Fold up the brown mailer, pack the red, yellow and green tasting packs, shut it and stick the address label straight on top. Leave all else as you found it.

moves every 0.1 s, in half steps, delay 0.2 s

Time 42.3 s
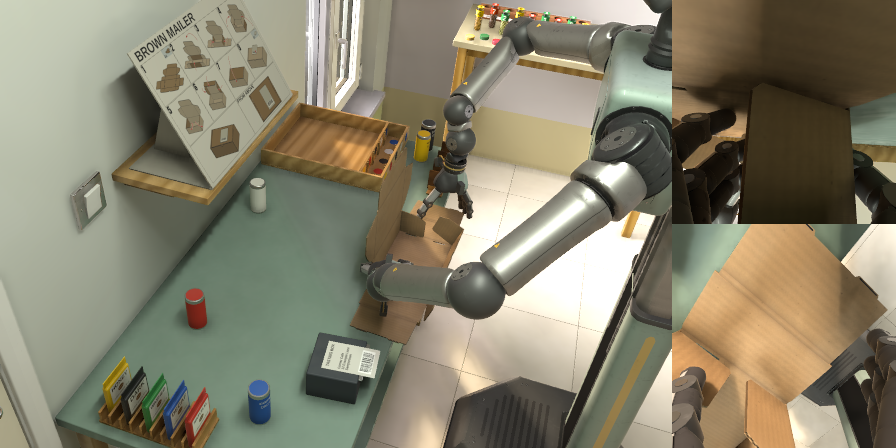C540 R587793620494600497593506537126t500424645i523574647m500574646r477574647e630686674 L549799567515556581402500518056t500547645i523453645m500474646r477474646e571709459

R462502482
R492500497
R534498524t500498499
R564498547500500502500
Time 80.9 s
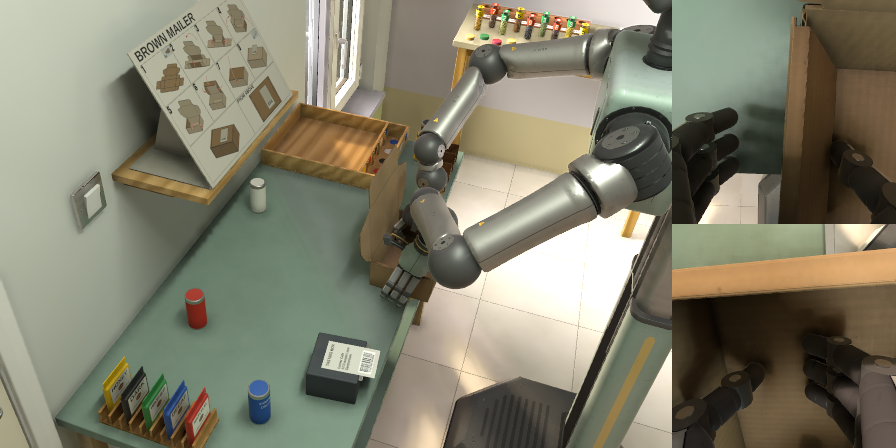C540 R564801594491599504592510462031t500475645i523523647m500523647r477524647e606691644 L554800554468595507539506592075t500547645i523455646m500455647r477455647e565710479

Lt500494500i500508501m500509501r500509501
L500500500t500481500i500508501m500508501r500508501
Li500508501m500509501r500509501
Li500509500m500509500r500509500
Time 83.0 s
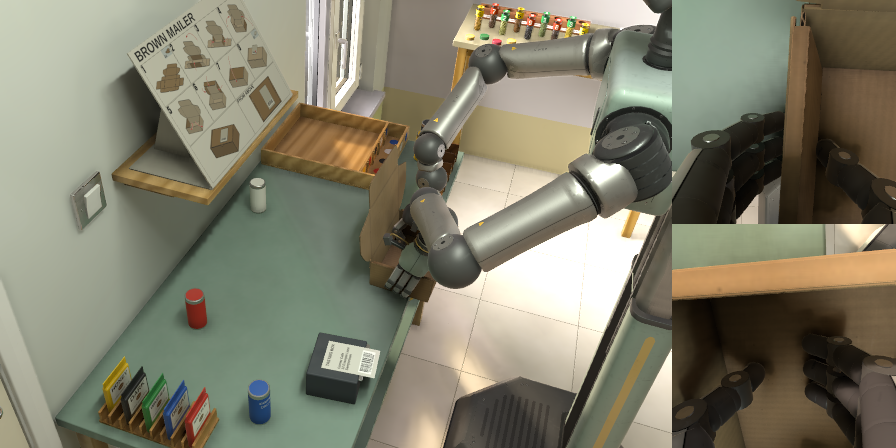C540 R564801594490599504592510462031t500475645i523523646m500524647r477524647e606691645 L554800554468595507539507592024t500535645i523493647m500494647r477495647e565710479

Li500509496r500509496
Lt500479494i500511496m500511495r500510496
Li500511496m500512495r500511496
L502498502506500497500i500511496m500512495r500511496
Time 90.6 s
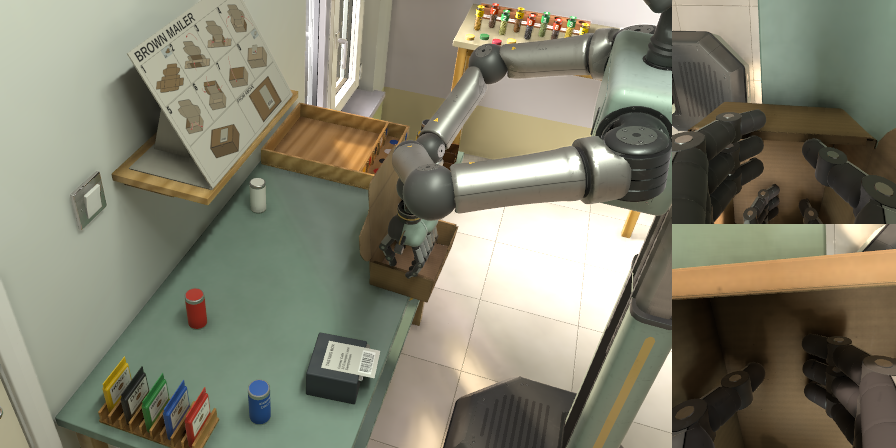C540 R565801594490599504592511463030t500475645i523523646m500523647r477524647e606691645 L555784557500600500408500539031t500524644i523476647m500475646r477476646e552680491

L500534496t500496500i500503500m500502501r500502500
Ri500514504 L502528496t500493499i500504499m500504500r500504499
L502504496t500492499i500505499m500506501r500505499
R502520500 L505476492i500503499r500503499
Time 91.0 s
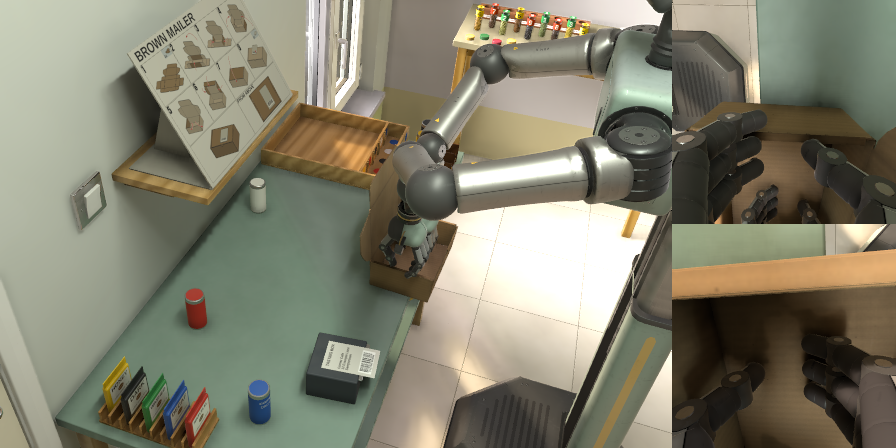C540 R565801594490599504592511463030t500475645i523523646m500523647r477523647e606692644 L555784557499600500408499539032t500523643i523478646m500474645r477477646e552681492

R502502500 L515446475500508500500t500495499r500502500
R502484498501502506500i500514503r500498500 L527432456500520504500t500507502i500495501m500498501r500496501e493438465
R501476492505502515500m500501500r500500499 L531446451497538508500i500495501e495436471
R495478485508502523500i500501499m500498499r500501499 L530466457495554510500e498460478
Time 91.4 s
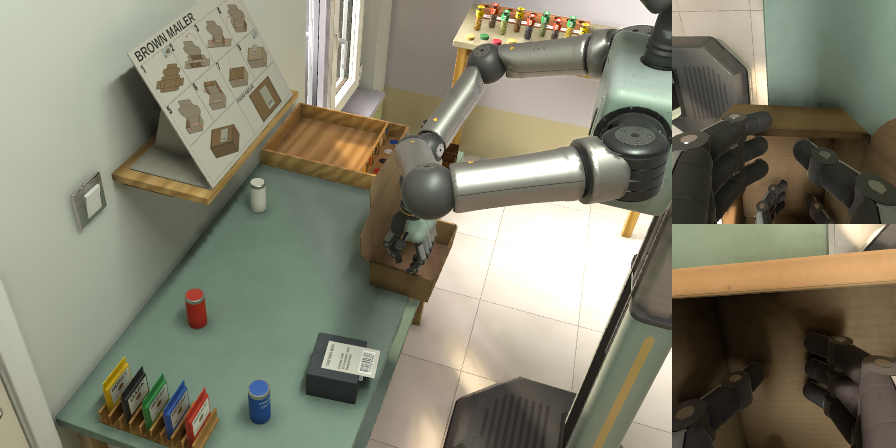C540 R564801595490599504592511462033t500475645i523527649m500525647r477522648e606691645 L557777553500600500410500543020t500517642i523481645m500479646r477481645e551678488

R488490483511500529500i500491498r500502500 L526480460493562509500t500504501e500476482
R482500482513500531500i500489497 L520486464493562509500e500480482
R480504482513502531500i500491498r500501500 L518490466495560510500e504484482
R480504480513502531500 L520490466495562512500
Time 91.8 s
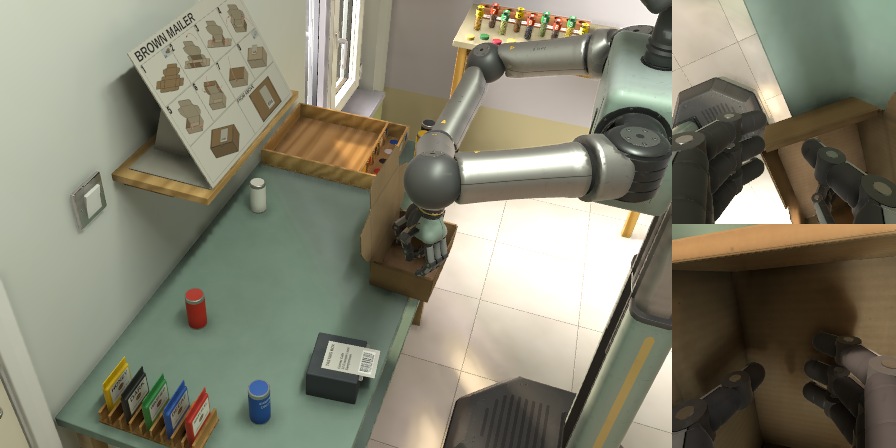C540 R561798592473596511588529463032t500475645i523530648m500524647r477523647e605690644 L562770543492600498435496576030t500524645i523477646m500477647r477477646e550667482

R480504482513500531500 L520488466495562512500
R477506486511500529500 L522488466495562510500
R466502499506500519500 L522488464495562510500
R454500515503500508500 L522488464495562512500
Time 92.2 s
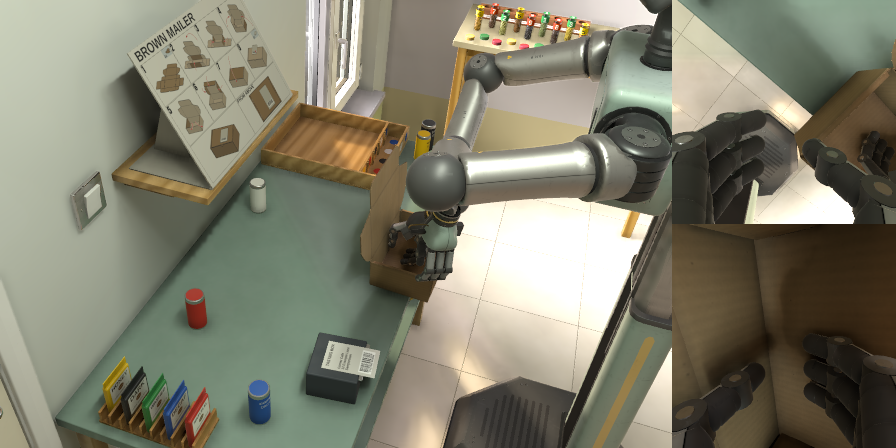C540 R556798588452586520579552467031t500475645i523524647m500524647r477523647e603694637 L565767536483599501477495597030t500525645i523477646m500476647r477477646e551664477

R447500523 L520488466495562512500
R447500525 L517488468495560510500e517492451
R449498523e489482491 L512494481495536506500e511494471
R449498523e491478487
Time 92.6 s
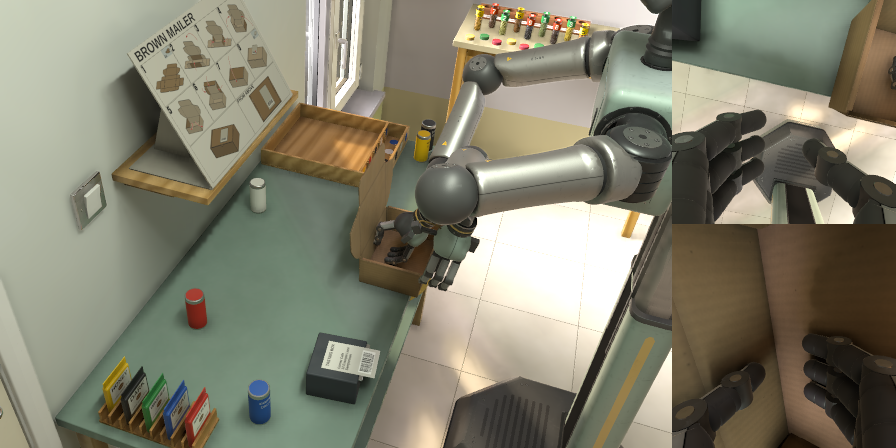C540 R545799591447582522575557468031t500475645i523524647m500524647r477523647e602694634 L569765528477597507524498597030t500525645i523477646m500476647r477477646e554663467

R447498523
R451506525
R449498523
R456492520
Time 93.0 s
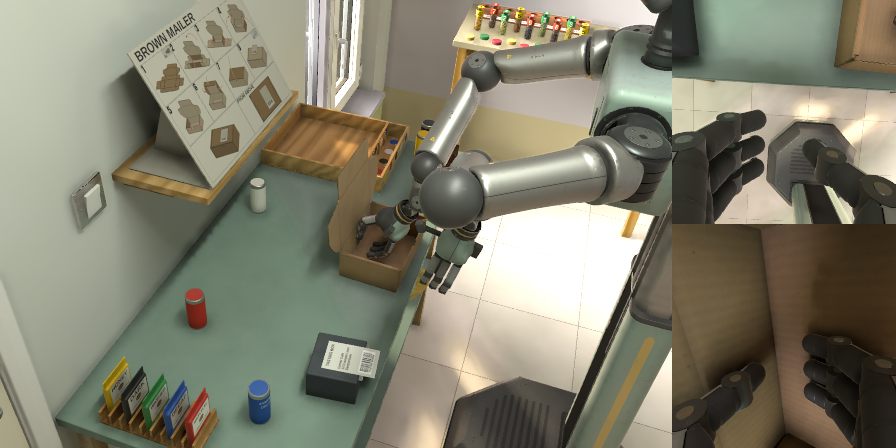C540 R533799596447582522576557468031t500475645i523524647m500524647r477523647e600691633 L570764526476597509534500594030t500525645i523477646m500476647r477477646e555662464

R498464502
R540430486 L504498500
R552410483500500500500
R550402487500498498500e499448532
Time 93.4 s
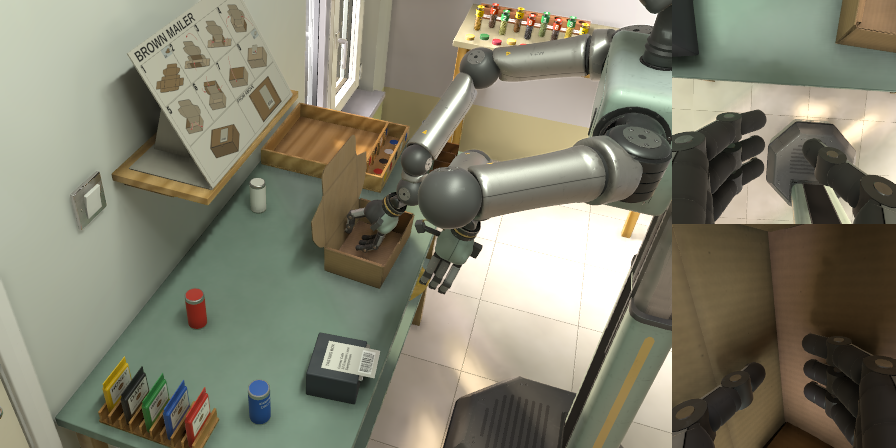C540 R529794598447582522576557468031t500475645i523524647m500524647r477523647e599689633 L570764526477597509534500594030t500525645i523477646m500476647r477477646e555662464

R556410500507486495500e501442532
R571426513511470491500
R582454526516456485500
R591474537520446482500
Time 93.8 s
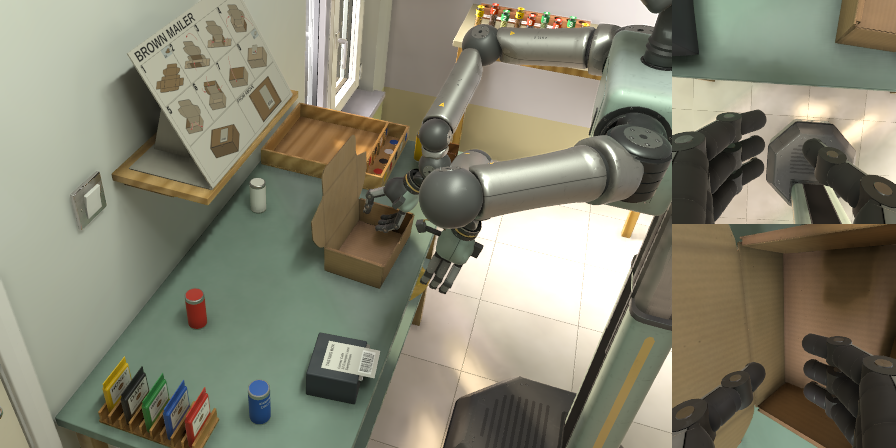C540 R540774596448583520579556476031t500475645i523524647m500524647r477523647e600677641 L570764526476597509534500594030t500525645i523477646m500476647r477477646e555662464

R592484543522442480500
R592486543522440480500
R591488539520442480500
R591490539520442480500
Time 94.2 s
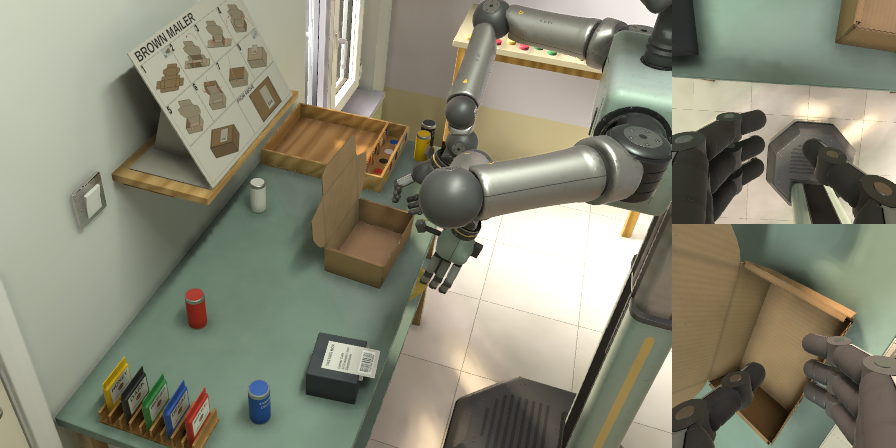C540 R559769603453587512587545518031t500475645i523524647m500524647r477523647e607666655 L570764527476597509534500594030t500525645i523477646m500476647r477477646e555662463

R588488541522442480500e542464544
R587488539520442480500e548478547
R589488539520440480500e559492552
R590490541522440480500e559508550
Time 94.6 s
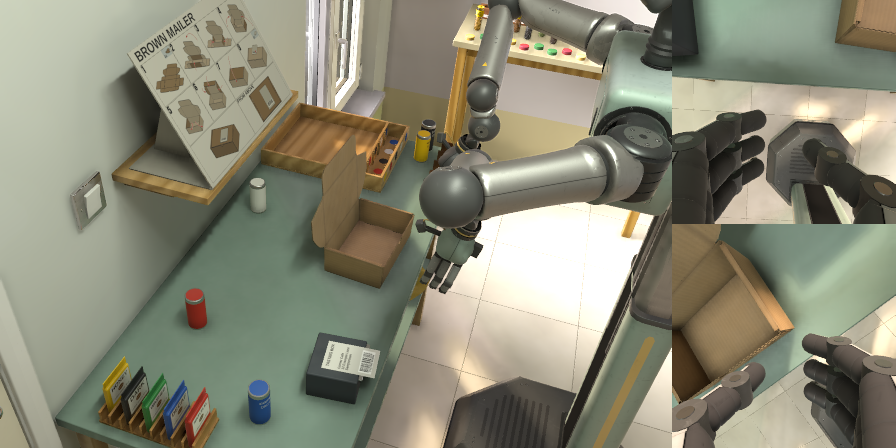C540 R579766612462592507575526561031t500475645i523524647m500524647r477523647e617658666 L570764527476597508534500594030t500525645i523477646m500476647r477477646e555662463

R588488541522442480500e554508542
R583490536520446482500e549508535
R552494521513466489500e530508519
R516496506504488496500
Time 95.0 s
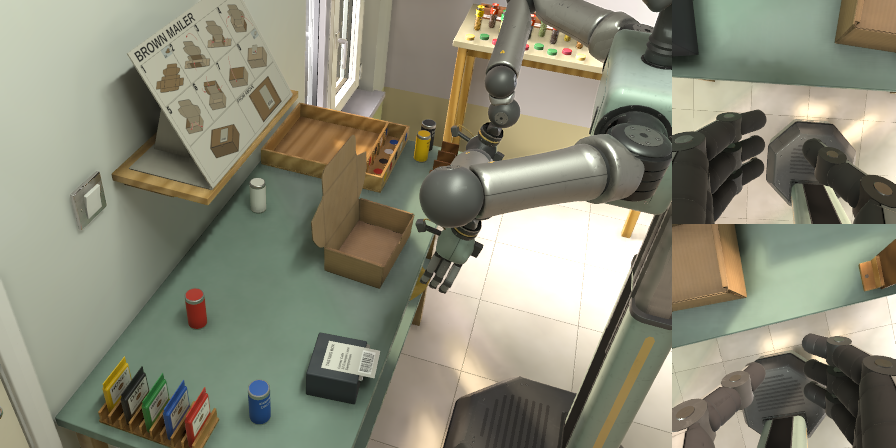C540 R599764620473596507543505590031t500475645i523524647m500524647r477523647e630658677 L570764527476597508534500594030t500525645i523477646m500476647r477477646e555662463

R500498498
hold
hold
hold
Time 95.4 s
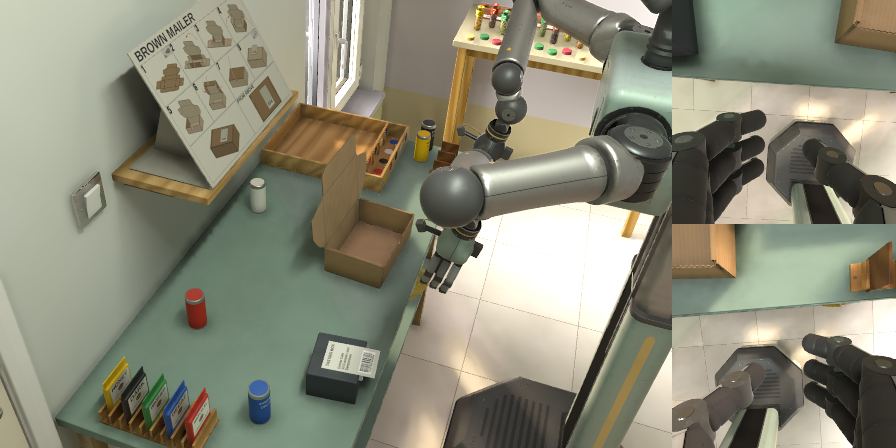C540 R603764622475597508534500594031t500475645i523524647m500524647r477523647e634659680 L570764527476597508534500594030t500525645i523477646m500476647r477477646e555662463

R504498498 L504498498
R504498498 L506498499
L504498498
hold
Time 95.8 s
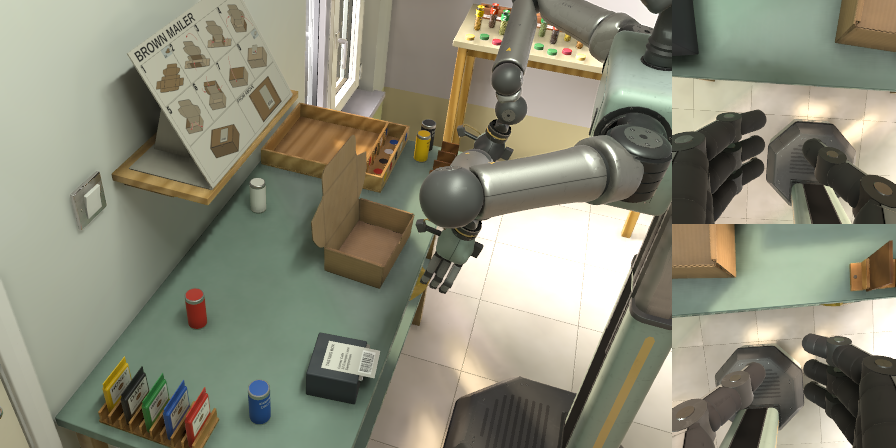C540 R603764622476597508534500594031t500475645i523524647m500524647r477523647e634659679 L570764527476597508534500594030t500525645i523477646m500476647r477477646e555662463

hold
B499502498
B498510490
B497521478
B495532466
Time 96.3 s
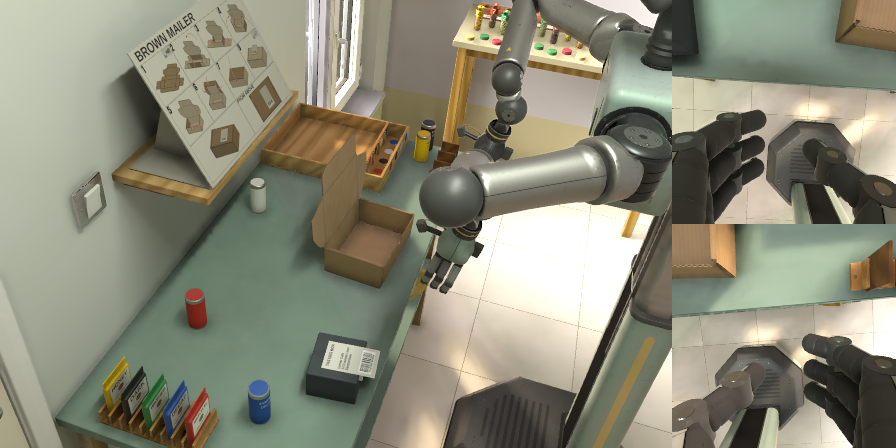C540 R603764622476597508534501594031t500475645i523524647m500524647r477523647e634659679 L571764527476597508534500594030t500525645i523477646m500476647r477477646e555662463

R501496490 B493542457
B493550449
B493556442
B492561436
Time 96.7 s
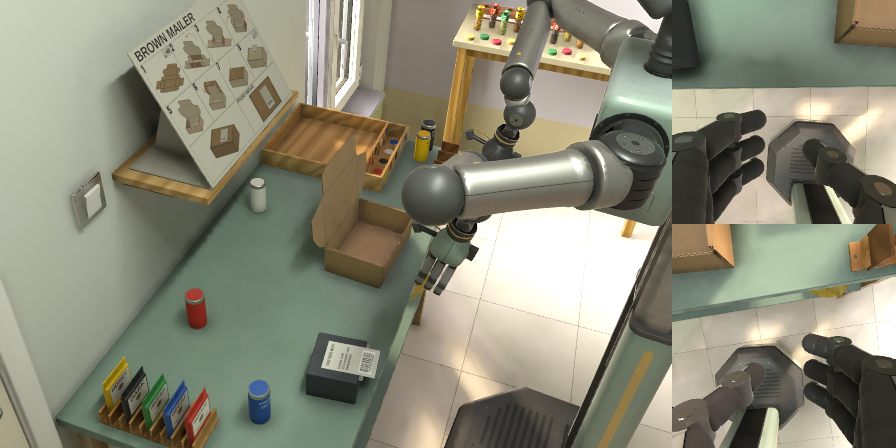C540 R608764616476597510543501590031t500475645i523524647m500524647r477523647e644659670 L567764524477597510543500590030t500525645i523477646m500476647r477477646e545662462

B491564433
B492565431
B492564433
B492563435
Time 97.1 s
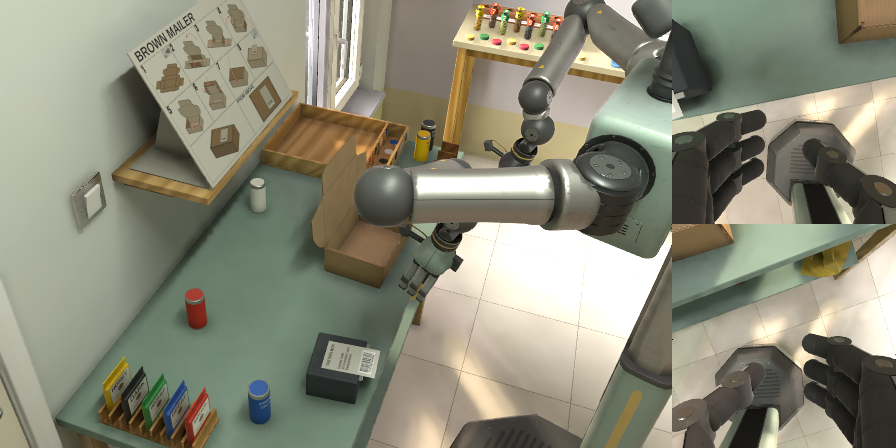C540 R617764601479597515559501580031t500475645i523524647m500524647r477523647e663659647 L559764519480597515559500581030t500525645i523477646m500476647r477477646e526662462

B492557441
B493551446
B494544453
B495535463
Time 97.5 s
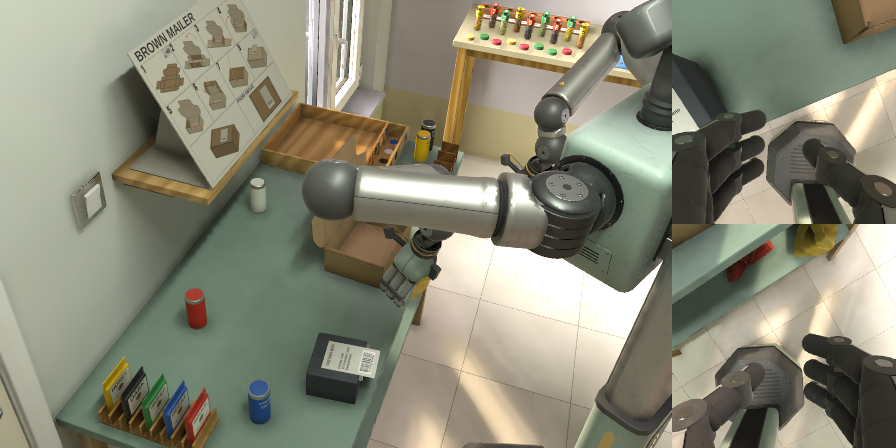C540 R622763584482597519574500567031t500475645i523524647m500524647r477523647e677659621 L549764514483597519574500567030t500525645i523477646m500476647r477477646e506662466

B496525474
B498514485
hold
hold
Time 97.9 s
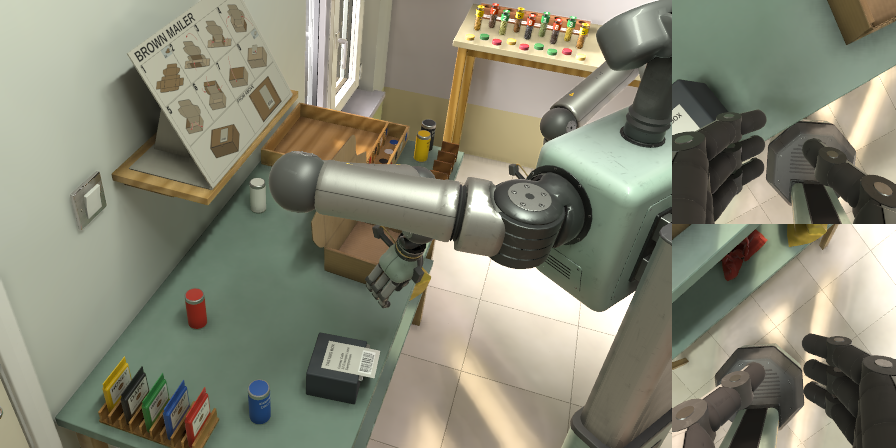C540 R623764574485597521581500558031t500475645i523524647m500524647r477523647e682659604 L543764514486597520581500558030t500525645i523477646m500476647r477477646e494662471

hold
hold
hold
hold
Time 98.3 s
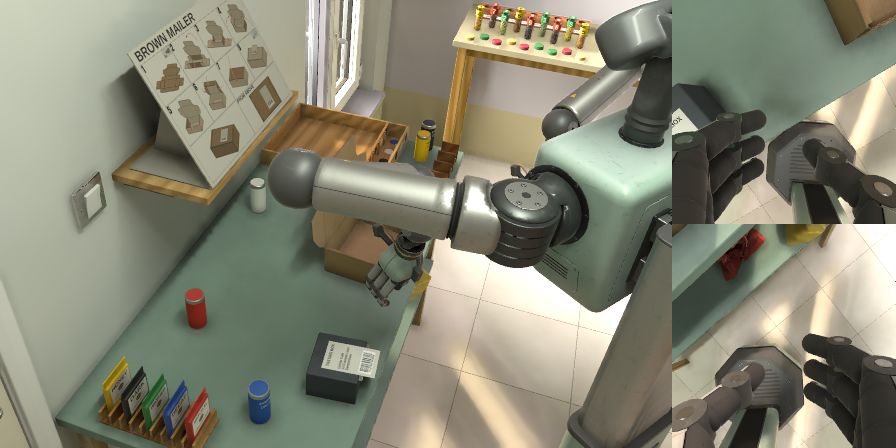C540 R624764574485597521582501557031t500475645i523524647m500524647r477523647e683659603 L543764514485597520582500557030t500525645i523477646m500476647r477477646e494662472

hold
hold
hold
L467500473502492502500t500504500i500497500m500497500r500497500
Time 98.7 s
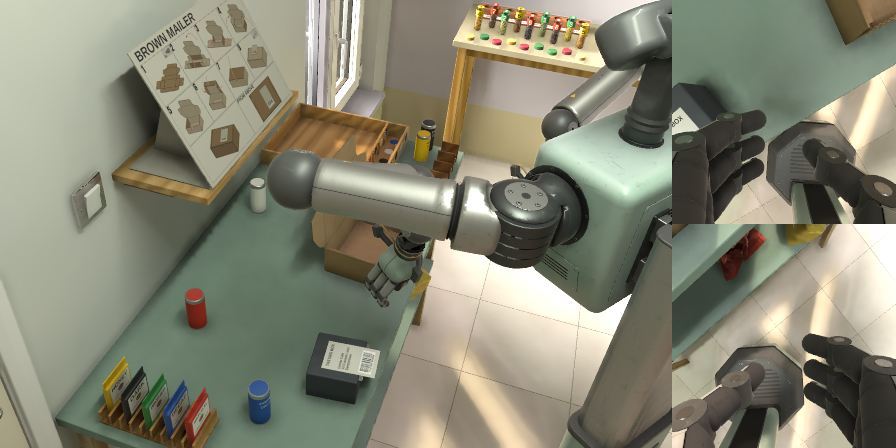C540 R624764574485597521582500558031t500475645i523524647m500524647r477523647e682659603 L543764514486597520582500558030t500525645i523477646m500476647r477477646e494662471

L427500444504486504500t500507500i500493500m500494500r500493500
L413502431504482504500t500510500i500490500m500491500r500490500
L413502431504482502500t500511500i500489500m500489500r500489500
L414502435504484502500t500512500i500489500m500488500r500489500e518516339
